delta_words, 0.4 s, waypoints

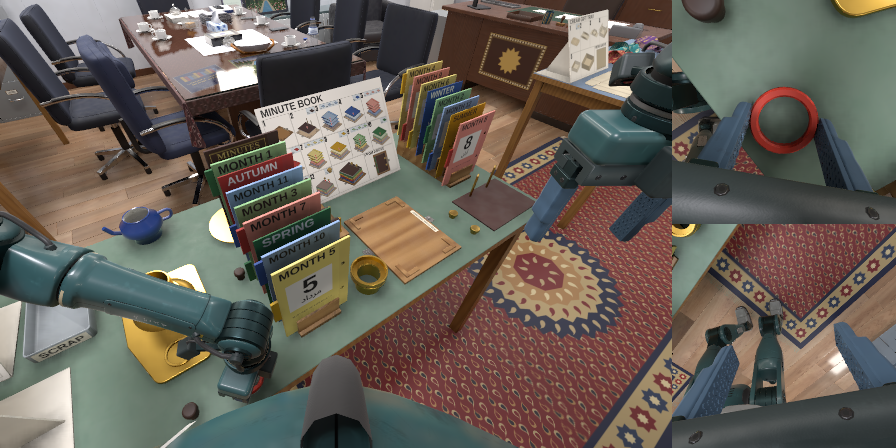R 262 232 229, 0 100 0, 100 0 0, 85. L -160 588 198, -20 98 5, 19 -1 98, 57. Base. Head 0 45. Camera 608, 0 70 71, 100 0 0

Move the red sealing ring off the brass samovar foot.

R right 0 tipaway 0 L down 9 close 10 B500500500
